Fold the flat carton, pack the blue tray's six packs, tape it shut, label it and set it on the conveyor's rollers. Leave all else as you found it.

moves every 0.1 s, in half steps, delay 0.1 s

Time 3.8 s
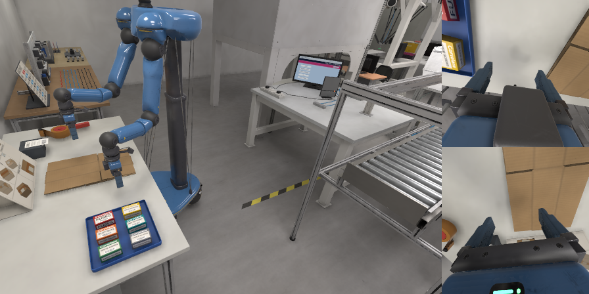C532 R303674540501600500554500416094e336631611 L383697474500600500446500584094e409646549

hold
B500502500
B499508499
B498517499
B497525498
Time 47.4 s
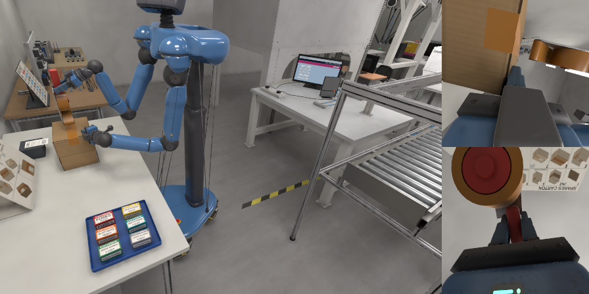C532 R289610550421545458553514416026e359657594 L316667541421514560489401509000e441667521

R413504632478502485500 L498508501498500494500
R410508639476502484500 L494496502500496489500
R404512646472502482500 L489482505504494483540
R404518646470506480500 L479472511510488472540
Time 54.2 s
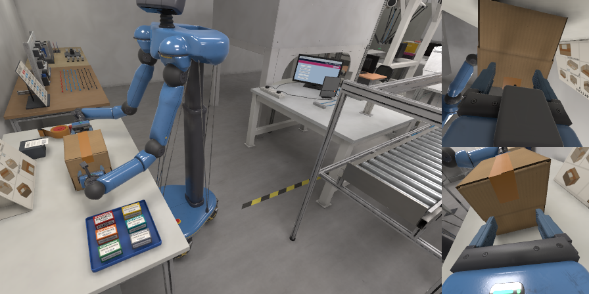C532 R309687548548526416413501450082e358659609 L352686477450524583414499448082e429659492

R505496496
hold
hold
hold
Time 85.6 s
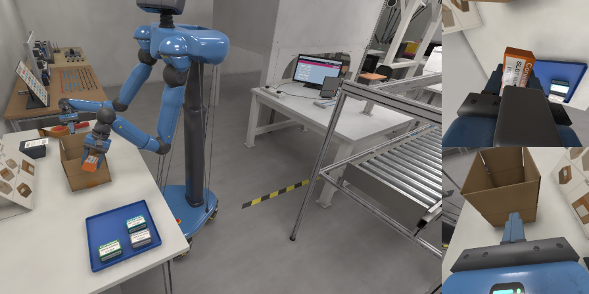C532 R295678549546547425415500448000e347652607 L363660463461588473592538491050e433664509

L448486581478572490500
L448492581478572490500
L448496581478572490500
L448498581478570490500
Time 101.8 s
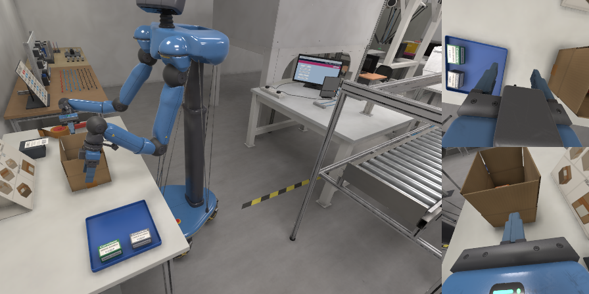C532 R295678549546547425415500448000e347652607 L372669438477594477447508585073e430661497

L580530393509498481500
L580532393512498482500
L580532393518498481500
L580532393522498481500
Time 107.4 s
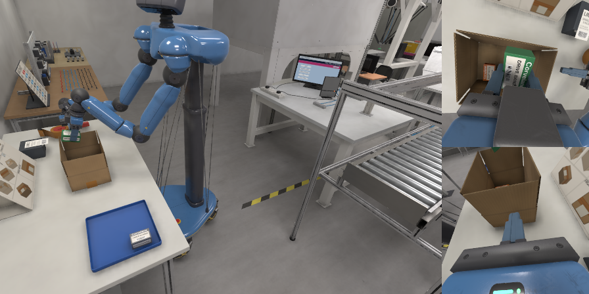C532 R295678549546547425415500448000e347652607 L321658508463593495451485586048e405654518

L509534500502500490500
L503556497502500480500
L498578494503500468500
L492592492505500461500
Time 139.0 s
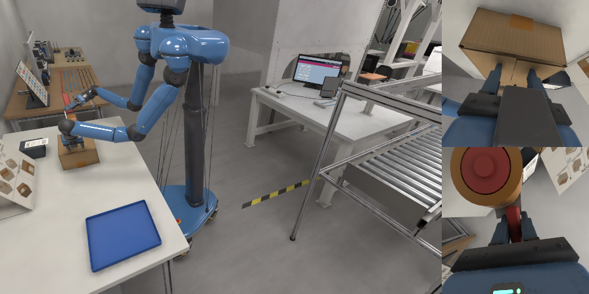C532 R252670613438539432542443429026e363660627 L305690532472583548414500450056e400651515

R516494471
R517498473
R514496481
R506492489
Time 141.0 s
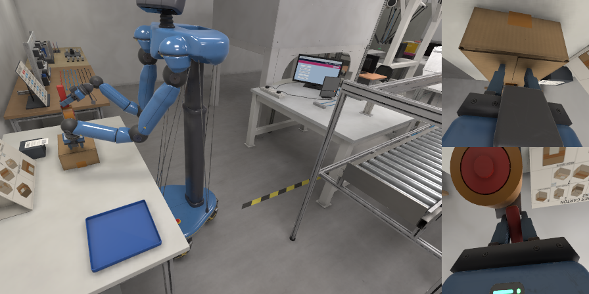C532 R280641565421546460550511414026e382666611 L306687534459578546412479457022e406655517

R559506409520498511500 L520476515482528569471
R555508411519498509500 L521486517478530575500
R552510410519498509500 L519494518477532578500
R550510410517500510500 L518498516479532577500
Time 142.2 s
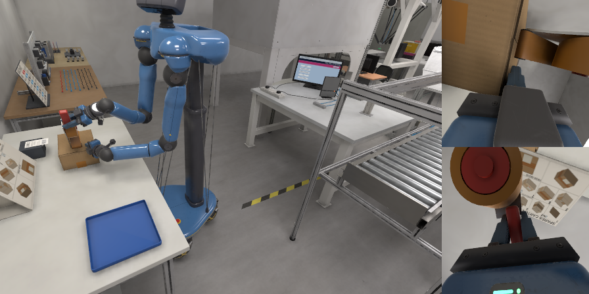C532 R312646512411539478542556428026e387663590 L316689541423515562488401509000e438666520

R541514430509500505500 L498512501497500499500
R530510443503500503500
R519508459500498500500
R506510480
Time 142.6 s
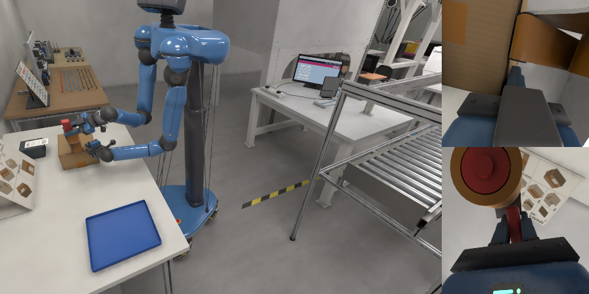C532 R319648499410537479541560431026e389661582 L316689541423514562489401509000e438666520

R497510499503500501500
R491510510
R489510514
R491514510
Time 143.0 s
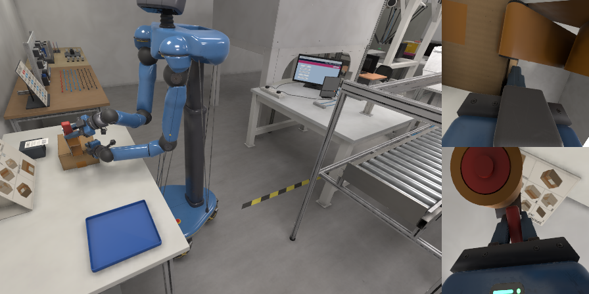C532 R319651500410538478542558430026e389661583 L316689541423514562489401509000e438666520

R492518508
R495520504
R497522503
R496524502509500505500
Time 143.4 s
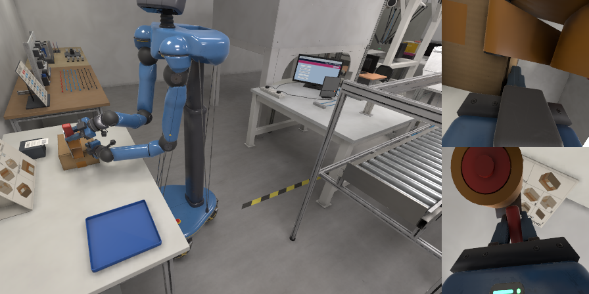C532 R319655500410538478541558430026e389662585 L316689541423514562489401509000e438666520

R498524501511500506500
R498522501511500506500
R495526504511500504500
R490524507
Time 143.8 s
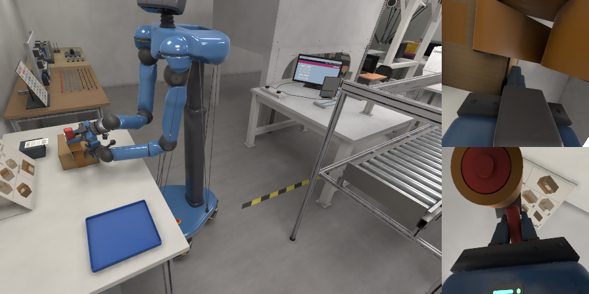C532 R320658499409536479540562433026e389662585 L316689541423514562489401509000e438666520

hold
hold
R490502507502502499500
R492482501497502497500
R496452495493502494500
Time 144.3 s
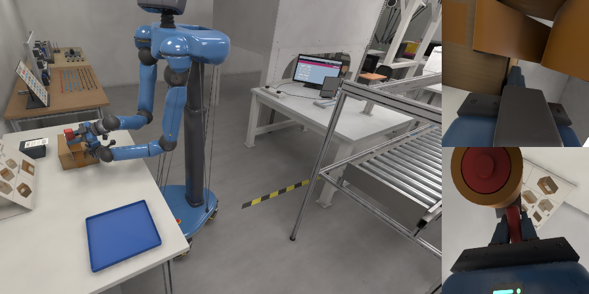C532 R319657499410537480540560431026e389662584 L316689541423514562489401509000e438666520

R497426497491500493500
R476408535483500490500
R445404585477500486500 L498510501
R419430629471500484500 L496498502500498491500
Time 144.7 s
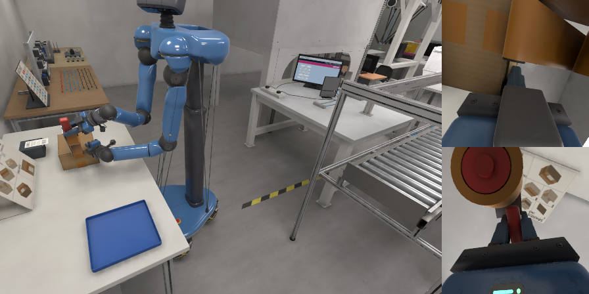C532 R316641504412541475544550425026e386661583 L316689541423514562489401509000e438666520

R403464653470500482500 L492484501504494483540
R405482653471502484500 L486474502509488470540
R416486643475502487500 L483472501511482456540
R422492636477502486500 L481474497513480449540
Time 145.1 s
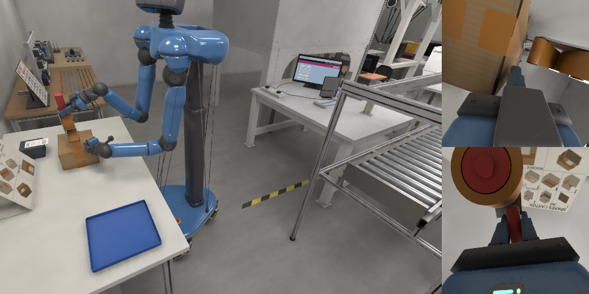C532 R296633536419546464550524417026e380665599 L314686541423525558471404504000e438666521

R423496634477502486500 L480482498516478447540
R420500631477502486500 L478494499517476444540
R419504634476502484500 L476498500516476443531
R416508639476502484500 L475498498518476440500
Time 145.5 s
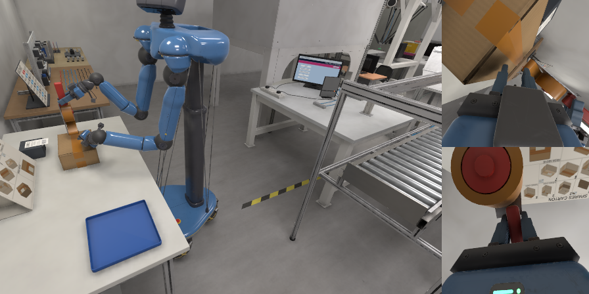C532 R277633569425547454552499414026e374664609 L309683541431553549433428484054e428664520

R413510645476504484500 L475500498519474437500
R402520656470510480500 L473506499519472433500
R393532669463516475500 L473514499520470430500
R397544660459526470500 L475522498518472436500
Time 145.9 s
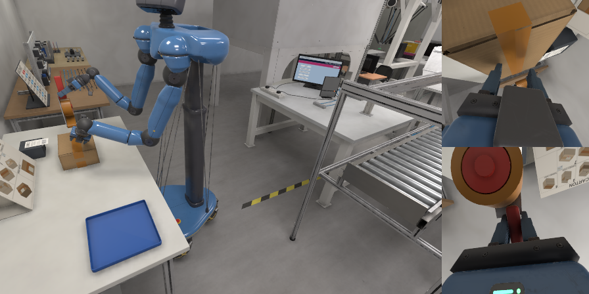C532 R256638603429546447544470415026e360660622 L302685541454576546413472460056e407656519

R410552639460536467500 L478528499515478443500
R430560609463542466500 L487526499511486465500
R448562586466546467500 L499520498
R465564570468548466500 L506512498
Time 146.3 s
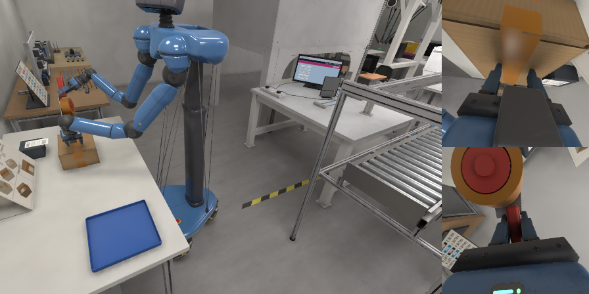C532 R239651629426548454509439422026e352654631 L299690541471583548414500449056e395648518

R475568559468546466500
R482572549467546464500 L515510485
R489572544467546464500 L529510466
R497568534468546466500 L542510447
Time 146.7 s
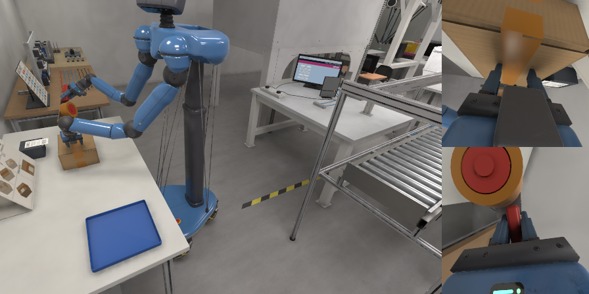C532 R235667642425558467467424444026e351653633 L301690538471582549414500449056e398649517

R507566525468546466500 L551510436
R513562516467546464500 L557510430
R515560509467546464500 L559510424
R516556502468546466500 L562510421
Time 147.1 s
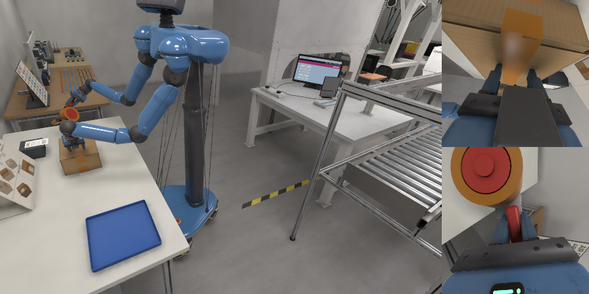C532 R237680647431568475437426476026e351653633 L310690526471582549414500449056e406654512

R519552494468546466500 L562510421497500499500
R521546484465544465500 L562510421
R522538475466544467500 L562510423
R521530469466546467500 L558510427
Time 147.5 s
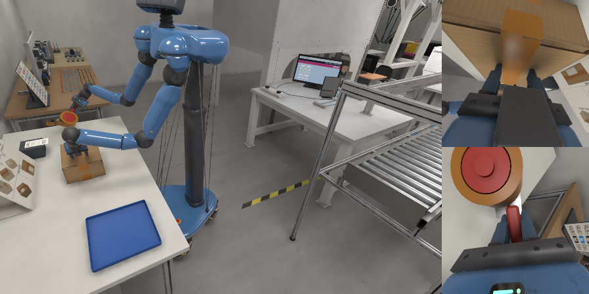C532 R240692645442579479419444518026e350653631 L322690509471582548414500448056e414658507

R520526461466546467500 L554510433
R515516454466546467500 L548510440
R511512450466544467500 L541508449
R505518446467542469500 L530492463
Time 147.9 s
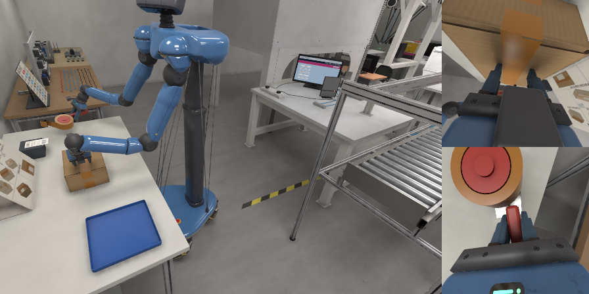C532 R244698637455586477422475557026e346651628 L332690496471582548414500449056e418659504

R501532447470540472500 L519472474498502501460
R500550465479526483500 L515466485496516511460
R501562487 L520476491491536526460
R502554499496502500500 L524486494490546533500
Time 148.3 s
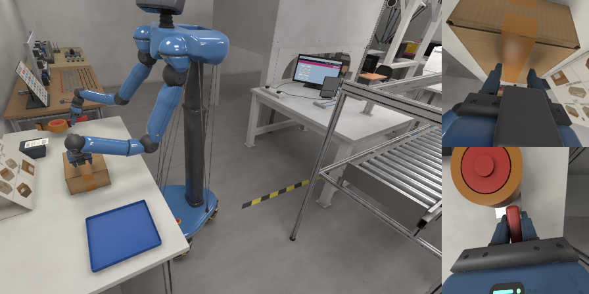C532 R244708627465589472436499577026e342649627 L336685490470582549410494456056e420659502

R501536502496500502534 L525488493489548535460
R501518502 L525490493489546535460
L523490492489544535500
L515492495493530523500
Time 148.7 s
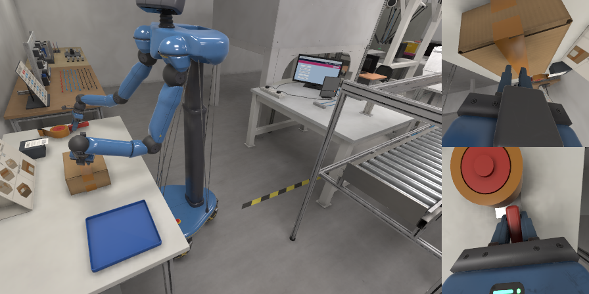C532 R243715628464589470436500577039e341648628 L342682489467578554406467491016e423660502

L506498499497512508500
hold
L498500501
hold
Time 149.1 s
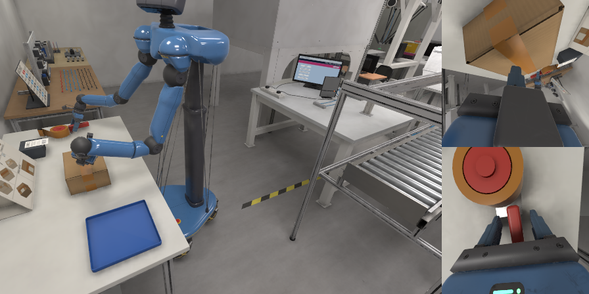C532 R244715628464588470436500577060e341648628 L343682489467577555408460501000e424660502

hold
hold
hold
R502498499
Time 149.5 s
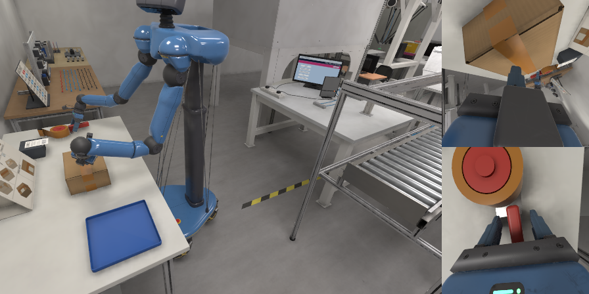C532 R244715627464588470436500577060e341648628 L343682489467577555408460501000e424660502

R503498501 L503498501
R503498501
hold
hold
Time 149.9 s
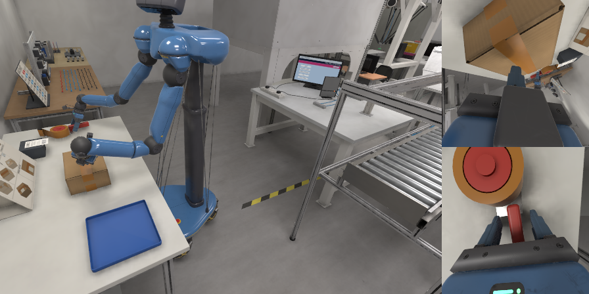C532 R244715628464588470436500577060e342648628 L343682489467577555408460501000e424660502

R511468510500500500505 L512496497494518516500
R522438516501496506470 L519492494490538533500
R522426506503482531500 L525488491488544538500
R519428483507466560500 L525488493486544539500
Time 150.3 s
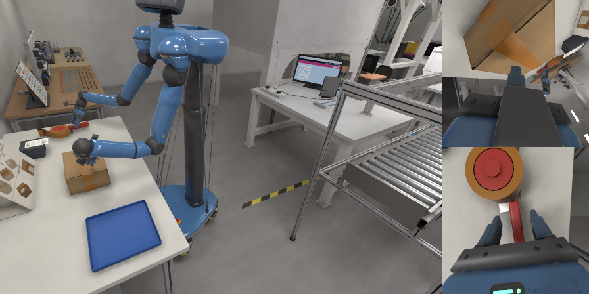C532 R247704629457585469432492573065e350654627 L346680488465573558420444523000e426661502

R519438453511456570500 L524488494485540541500
R519452424512450569500 L523490492484538544500
R517472399514444568500 L522490490483538542500
R516492382514444568500 L518490492484534539500
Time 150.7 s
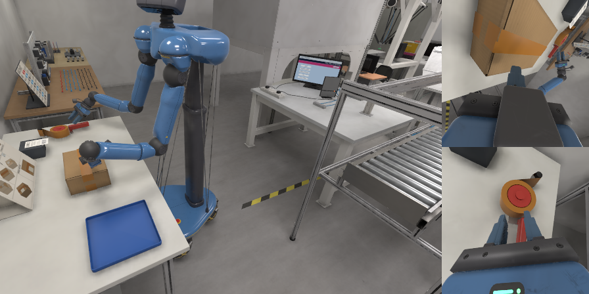C532 R252693611432556453427443537030e368663622 L352677485459568561457427553000e430662502

R517500375516450567500 L511494495489520524500
R518504372518456566500
R515508374521464563500
R508512374522472560500
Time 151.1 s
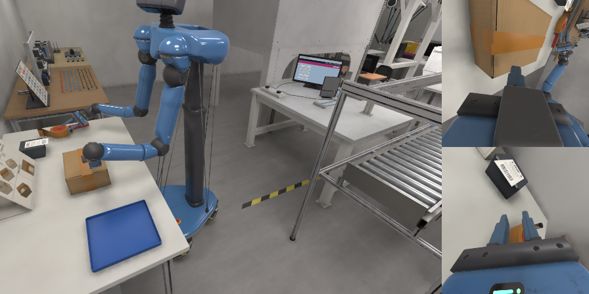C532 R254695583428531438455411507030e376665617 L353677485458567562466426557000e432663503

R499520376524478555500
R488526387527484547500
R489520430519492529500 L500500500501500502500
hold
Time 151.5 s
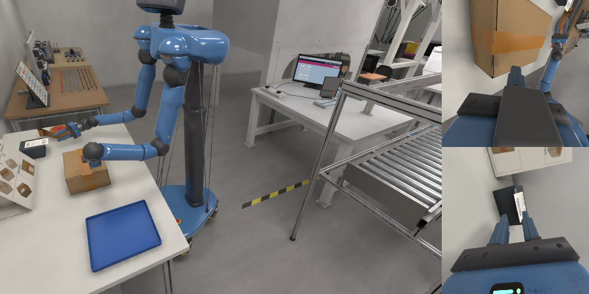C532 R252699564427521435482402489030e372664612 L353677485458566562466425557000e432663503

R501500497
hold
hold
hold
